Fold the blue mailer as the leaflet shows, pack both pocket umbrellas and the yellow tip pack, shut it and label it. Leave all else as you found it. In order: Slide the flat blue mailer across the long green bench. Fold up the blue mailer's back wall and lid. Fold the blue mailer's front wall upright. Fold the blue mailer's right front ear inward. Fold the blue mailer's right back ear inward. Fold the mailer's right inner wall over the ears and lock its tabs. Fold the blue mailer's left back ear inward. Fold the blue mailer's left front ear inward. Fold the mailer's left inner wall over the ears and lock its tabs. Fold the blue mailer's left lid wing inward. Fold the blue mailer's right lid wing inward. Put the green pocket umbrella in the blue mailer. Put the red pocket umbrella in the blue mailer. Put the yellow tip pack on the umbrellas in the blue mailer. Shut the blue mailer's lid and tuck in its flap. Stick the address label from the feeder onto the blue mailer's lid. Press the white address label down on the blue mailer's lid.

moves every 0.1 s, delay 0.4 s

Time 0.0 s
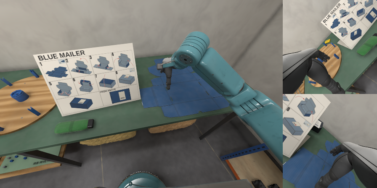C550 R527586347500600500491500600096t515488623i521606624m504606625e588573296 L367577275500600500509500400096t515512623i521394624m504394625e377571194 E495550

hold
R500497500 L500497500
R500489499e494497496 L500490499e501499506
R500480499501500500500e490492492 L500481499e501494508
R500474499e489486492 L500475499501500500500e500486508
R500473500e489484495 L500473499e498483508
R500476501e490483495 L500475501e498483507
R500479500e492484494 L500478501e499483505
R500481500e492485493 L500481500e500483505
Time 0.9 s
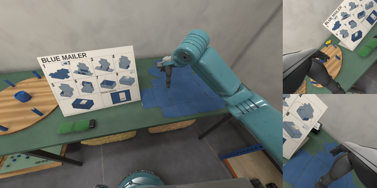C550 R527585349500600501491499600096t515488623i521606624m504606625e586576297 L367577277500600500509500400096t515512623i521394624m504394625e377575199 E495550

R500485500e491487492 L500485500499500500500e502486504
R500494501499500500500e492494492 L500492501e503492503
Re494500496 L500498501e502499502
hold
hold
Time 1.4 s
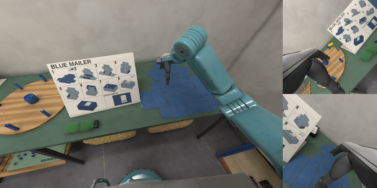C550 R527584353500600501491499600096t515488623i521606624m504606625e581579298 L366576282500600501509501400096t515512623i521394624m504394625e375577206 E495550

hold
hold
B500498501
B499492505
B498481511
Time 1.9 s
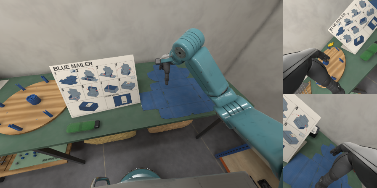C550 R527586354500600500491500600096t515488623i521606624m504606625e578580297 L366578283500600500509500400096t515512623i521394624m504394625e376578208 E495550

B496470518
B495459523
B495451528
B495444533
B494439536
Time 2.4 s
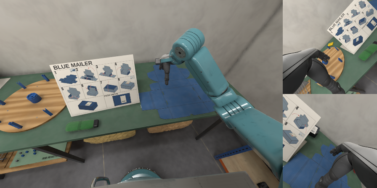C550 R527586354500600500491500600096t515488623i521606624m504606625e578580297 L367578283500600500509500400096t515512623i521394624m504394625e375578209 E495550

B494436537
B494435538
B494436538
B494438536
B495443533
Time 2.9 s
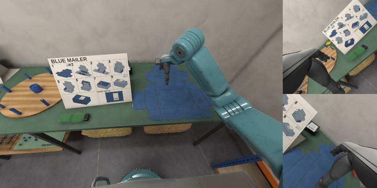C550 R527586354500600500491500600096t515488623i521606624m504606625e576580296 L366578283500600500509500400096t515512623i521394624m504394625e373578210 E495550

B495450530
B496458525
B496467519
B497478513
B499489507
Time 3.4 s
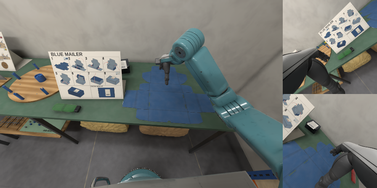C550 R527586354500600500491500600096t515488623i521606624m504606625e576580297 L366577283500600500509500400096t515512623i521394624m504394625e373579210 E495550

hold
hold
hold
hold
hold
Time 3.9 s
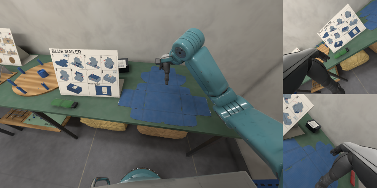C550 R527586354500600500491500600096t515488623i521606624m504606625e578580297 L366578283500600500509500400096t515512623i521394624m504394625e376578208 E495550

hold
E501503
E507518
E515540
E520554
E517547
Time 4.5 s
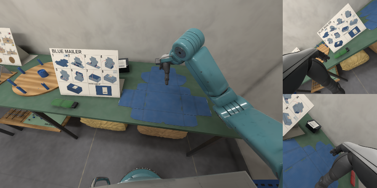C550 R527586354500600500491500600096t515488623i521606624m504606625e578580297 L366578283500600500509500400096t515512623i521394624m504394625e376578208 E495550

hold
hold
hold
hold
hold
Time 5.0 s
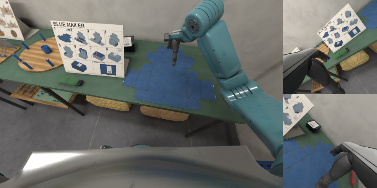C561 R535583355500600500498500600096t515488623i521606624m504606625e583577294 L370574294500600500502500400096t515512623i521394624m504394625e375575219 E499561

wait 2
R502501500
R510503502499500500500e503503496
R525507505498500500500e507507492
R542511507498501499500e511512486
R558516506497502499500e515515481
R571520503496502498500e518516476
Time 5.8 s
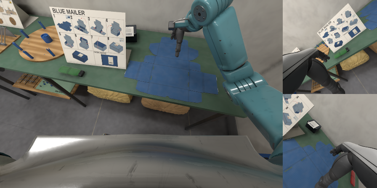C563 R538582355500600500499500600096t515488623i521606624m504606625e584577293 L371574297500600500501500400096t515512623i521394624m504394625e375574221 E500563

R579524498496502496500e519516473
R581524492497502495500e519514472
R577522487497502495500e518512473
R567518484497502495500e515509476
R551513486498501495500e511506482
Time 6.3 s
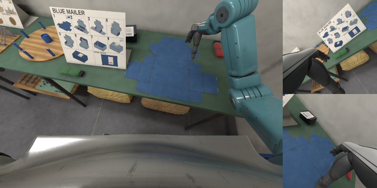C563 R561589357501600495501505600096t515488623i521606624m504606625e590583285 L371574297500600500501500400096t515512623i521394624m504394625e375574221 E500563

R531508490e507503489
R513503496
R503501499
hold
hold
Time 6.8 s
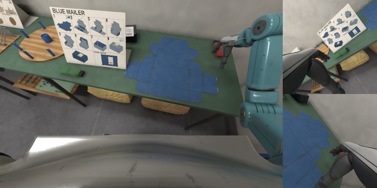C563 R600599351509599490505510599096t515488623i521606624m504606625e599588272 L371574297500600500501500400096t515512623i521394624m504394625e374574222 E500563

hold
hold
R499499500
hold
R499500500
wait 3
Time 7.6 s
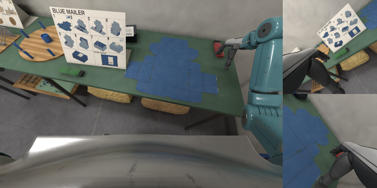C563 R601600350510599490505510599096t515488623i521606624m504606625e599588271 L371574297500600500501500400096t515512623i521394624m504394625e375574221 E500563

hold
L501502501500500499500
L502507503499499498500
L503512506499498497500e504508505
L506516509498498495500e506512509
L509521512498498493500e508515511
L513525515497498492500e510516513
L517529518496499492500e512518516
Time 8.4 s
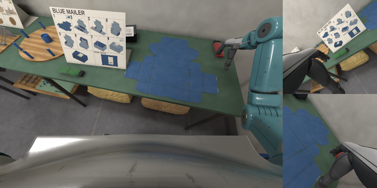C563 R601600350510599490505510599096t515488623i521606624m504606625e599589271 L372576297502600499502499400096t515512623i521394624m504394625e375576222 E500563

L523531522496499492500e514519520
L530532526496500491500e516521523
L537532530495501491500e518520527
L544531533495502492500e521519531
L551528534496503493500e524518534
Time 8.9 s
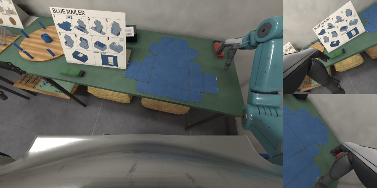C563 R601600350510599490505510599096t515488623i521606624m504606625e599589271 L377586304513599495504494400096t515512623i521394624m504394625e379582228 E500563

L558524535496505495500e525515537
L564519536496507497500e526511539
L568514535497508499500e528507541
L571509533499509501500
L572503530500510503500
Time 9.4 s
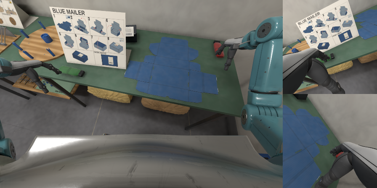C563 R601600350510599490505510599096t515488623i521606624m504606625e599589271 L398603319528595485500484401096t515512623i521394624m504394625e389592243 E500563

L572498526501510505500e529496540
L570495522503510507500e528492538
L566493518504510508500e527489534
L560490514505509508500e527487531
L554489511507508509500e525486528
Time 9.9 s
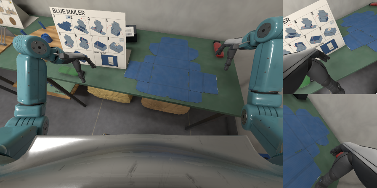C563 R601600350510599490505510599096t515488623i521606624m504606625e599589271 L434609337525594475485479403096t515512623i521394624m504394625e403595265 E500563

L548490509508508510500e522486525
L542490507507507509500e520485522
L535490505507506508500e518486518
L528491503507505507500e514487514
L522493502506504506500e511490511
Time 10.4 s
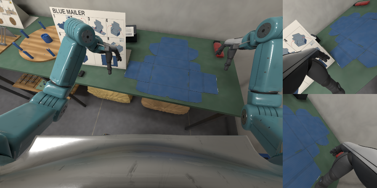C563 R601600350510599490505510599096t515488623i521606624m504606625e599589271 L466606346506598479472482406096t515512623i521394624m504394625e418589283 E500563

L516495502504503505500e509492508
L510497501503502503500e506495505
hold
hold
hold
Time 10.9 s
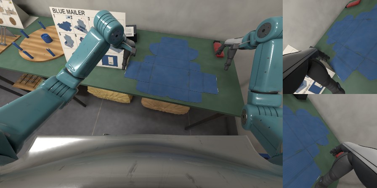C563 R601600350510599490505510599096t515488623i521606624m504606625e599589271 L484601349488599492464488407096t515512623i521394624m504394625e427581293 E500563

L500500500
R500502500 L501502503
R500514500 L504514516e499493505
R500528500499501499500 L507528530e505491507
R500536500 L508535538e514493506
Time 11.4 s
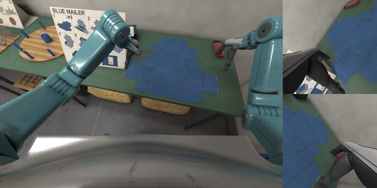C563 R601600350510599490505510599096t515488623i521606624m504606625e599589271 L485600350486599494463490408096t515512623i521394624m504394625e428581294 E500563

R500537500 L509536539e522495506
R500536500 L509535539
R500534500 L508533537
R500521500 L505522524
hold
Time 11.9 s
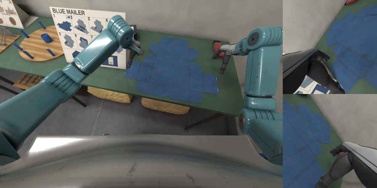C563 R601609350510599488506511599096t515488623i521606624m504606625e598592268 L488610360486599493463489408096t515512623i521394624m504394625e431578296 E500563

hold
R500500500 L500500500
hold
hold
hold
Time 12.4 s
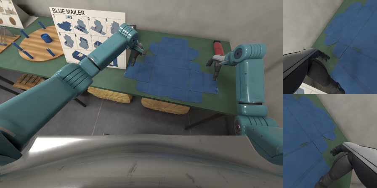C563 R601622350510599489506511599096t515488623i521606624m504606625e596595264 L490622374486599494463489408096t515512623i521394624m504394625e442574299 E500563

R500511500 L500511499
R500522500 L500522500
R500523499 L501524500
R499517499 L501517500
R499514499 L500514499
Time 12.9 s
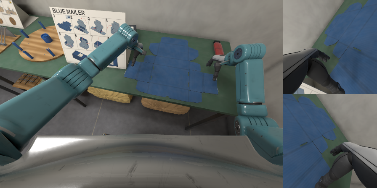C563 R601624350510599489506511599096t515488623i521606624m504606625e596596263 L491624374487599494463490408096t515512623i521394624m504394625e442575299 E500563

R499512500 L500512499
R500508500 L500508499
L500503500
hold
hold
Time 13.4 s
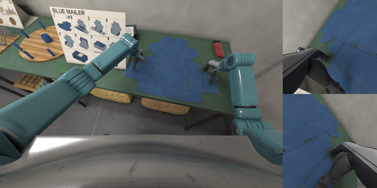C563 R601633350510599489506511599096t515488623i521606624m504606625e594598261 L491633374486599494463489408096t515512623i521394624m504394625e444577297 E500563

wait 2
R495502497 L504501495
R491503493 L507503490
R492503489 L505503488
R495503486 L501502486
R497503480 L499502481499501500500
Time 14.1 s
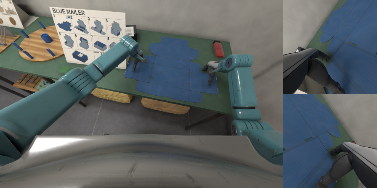C563 R600634349511599489506510599096t515488623i521606624m504607625e594598260 L491634373487599494463490408096t515512623i521394624m504394625e444578296 E500563

R497502474498501501500m501497501 L498502477
R496502471m501496501 L497502475499501501500m501502501
R495502471498501500500m501495501 L496502475499501501500
R495503471499501500500 L495502476m501503501e482509491
R494503471m501495502 L494502476499501500500
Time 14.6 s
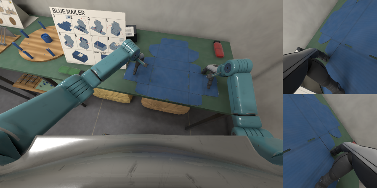C563 R598634341511599490506509599096t515488623i521606624m504609625e594601252 L492634365487599495462491408096t515512623i521394624m504392625e439584292 E500563

R492502472498501501500i500499501 L492502476498502500500
R489502473 L490502477i500501500m500503500
R484503477498502500500m500495501 L485502481
R479503482 L480502486499501501500
R475503487498501501500 L476502492i500501501
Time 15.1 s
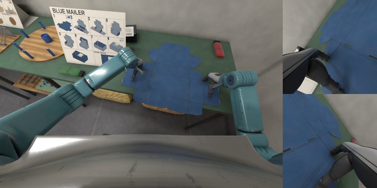C563 R595634327510599490508509599096t515488623i521606624m504608625e594603238 L490634353487599496460491409096t515512623i521394624m505393625e430589287 E500563

R472503490498501501500 L473502495
R470503492 L471502497499501500500
R469503493i502502499 L471502498i501500500m499501501
R475503495498500501500m502498500 L476502499499501501500i500499500
R483501497 L483500500m499500501
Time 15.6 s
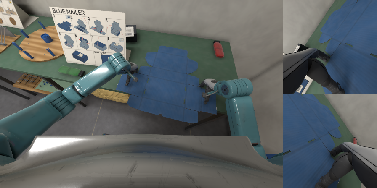C563 R585634318510599490511509599096t515488623i520604625m503605626e589605231 L480634346486599496459491409096t515512623i521394624m505395625e419591282 E500563

R493492500i502504499m502499500 L489492503
R502482504m501500500 L494482505499500500500
R511473509500495501500i500504499m500502500 L506473499500503497500
R514472512501490502500m499503500 L518472489502507494500m500499499
R516481515503485503500i499500500 L529481479503510492500
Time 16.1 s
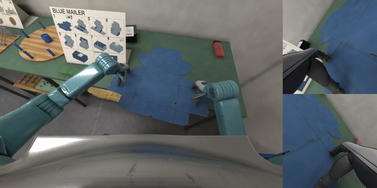C563 R575634316510599489512510599096t515488623i521603625m505604626e584607231 L470634346486599496458490410096t515512623i521394624m504394626e411590279 E500563

R517492516504483504500 L537493472503513490500
R518497517504482504500 L541498469504514488500e501510489
R519498518504482504500 L541499469504514488500
R519498518505482504500 L540500469504513488500
R518498517505482504500 L541500469504514488500
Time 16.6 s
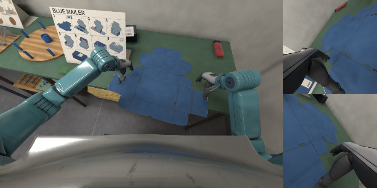C563 R580623322508599493495508600096t515488623i522607624m504606626e591605238 L478623341495600500447497415096t515512623i521395624m504394625e410589279 E500563

R518498517504482504500e512489512 L541500469504514488500
R519498517504483504500e511489515 L540499469503514488500
R518499518505482504500 L540499470503514488500
R518499517505482504500 L538500472504513489500
R518498518504482504500 L524500482503508493500
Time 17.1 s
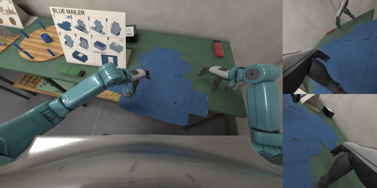C563 R590622331502600502463499593096t515488623i521606624m504606626e601599242 L501622325517598506429517431096t515512623i521395624m504394625e412595273 E500563

R517498516504483503500
R511499510503490502500
R504500504
L500500500
R500500500
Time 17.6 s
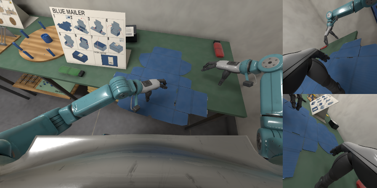C563 R599621341492599508436489576096t515488623i521606624m504606626e607592252 L518622312534594507421532448096t515512623i521395624m504394625e417599269 E500563

hold
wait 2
Rt517509502i500506497m500503499
Rt548539497i502518491m500515497
Rt559569480i504531480m500527492
R500500500500499500500t539589460i505531476m500536484
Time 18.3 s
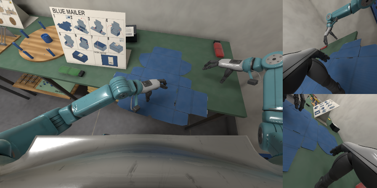C563 R601621343491599510432486572096t515488623i521606624m504606626e608590256 L518622312534594507421533448096t515512623i521395624m504394625e417599269 E500563

Rt497583454i503519484m500528483
Rt478554468m500516488
Ri501504495m500509491
Ri501503496m500506494
R500502500t495502499i501503496 Lt500498501i500503501m500503500
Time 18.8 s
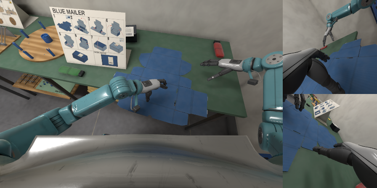C563 R601621343491599510431487571058t581565597i526636605m504640614e608590256 L518622312534594507421533448096t515512623i521395624m504394625e417599269 E500563

R501511498t498501500i500503496 Lt500492501i500508501m500509500
R501521497500501500500 Lt500488501i500511501m500512500
R502526496 Lt500494502i500502501m500502501
R502525497 L500502500t500482504i500508501m500503501
R501516498t501500500 L501510499500501499500t500501500i500498499m500503500
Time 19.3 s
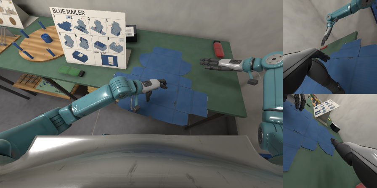C563 R601622343491599510431487571028t555604575i527641601m504653602e608590256 L518622312534594507421533448096t515510624i521399626m504397625e417599269 E500563

R500506499 L502519498i500501498m500504499
L502522498501501499500t500508497i500497497m500503499
L501520499501501498500t500502499
Rt498501500 L500519500t500498499
L499518500501500499500t500488501i500506501m500505500
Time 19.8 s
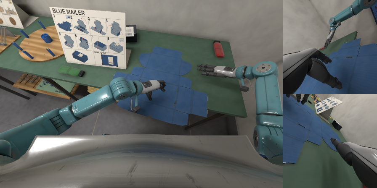C563 R601632341491599510432486572028t557603575i526641601m504653602e606593254 L518626312535593507421533448078t515500626i521407628m504405625e417600268 E500563

L500513500t501473500i500515501m500509500
Rt500500499 L500506500t500499500i500499500m500499500
Rt501500500
Rt501500500 Lt498508499m500494501
Lt497508499
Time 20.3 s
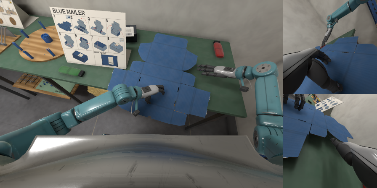C563 R602632341491599510432486572028t556604575i526641601m504653602e606593254 L519634312537593508421535450075t515499625i521410626m504409625e417601266 E500563

Rt499500500 Lt497508499m500497501
R499502501 Lt497508499m500498500
R494510505501497501500t496501500 Lt496509499
R487520508501494501500t494502500
R482524510501493501500t497501500 Lt496508499m500500499
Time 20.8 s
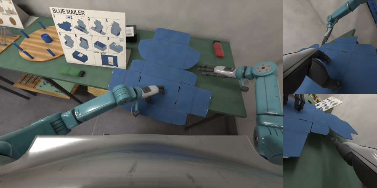C563 R601632341491599510432486572028t557604574i526641601m504653602e606593254 L519634312537592508421536450074t517496625i521407626m504406626e417601265 E500563

R480523511502493502500 Lt497507498
R477516512502493502500 Lt499500500i500501500
R473509513502493502500t503499500 Lt500492500i500505500m500502500
R472505513502493502500 Lt501486501i500508501m500504501
R473504513502493503500 Lt501488501
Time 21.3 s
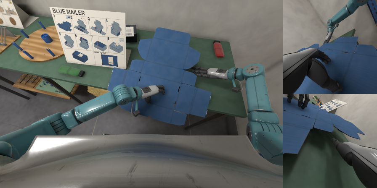C563 R596640344488599511426484566027t552605574i526641601m504653602e602594258 L519634312537592508421536450079t515500625i521407626m504405625e417601265 E500563

R474503512503493505500 Lt500493500i500501500m499503500
R476502511504494506500 Lt500496500i500497499m499501500
R478502510505494507500 Lt500498500i500496499
R478502510505494508500 L502503501500500500500i500496500m500499501
R478501510505494508500 L503503502497498506500t500499500m500499500
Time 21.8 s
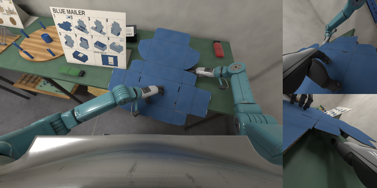C563 R582644351482598512419478555028t555604574i526641601m504653602e596595266 L519634312537593508421535450072t516497625i521414626m505407625e417601265 E500563

R479502510504494508500 L504504503495496512500t500499500i500498500
R488502506 L505504503494496516500t499500500
R495500503501499502500 L504504503494497517500i500499500
L503504502494497518500m499499501
L502506502494498518500t500501500i500498500m499498502
